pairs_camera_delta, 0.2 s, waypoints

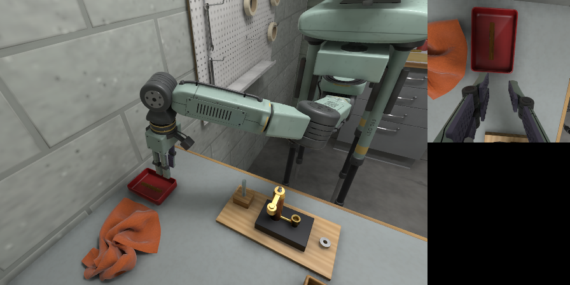R -137 71 644, -7 75 66, 45 -56 69, 30. Base. Camera 559, -7 -79 -61

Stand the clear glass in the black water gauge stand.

position x=+105 y=-2 z=-31 rotation rx=-2.5 ry=-1.7 rz=-8.0 | base forward=+0 left=+0 turn_left=+0.0
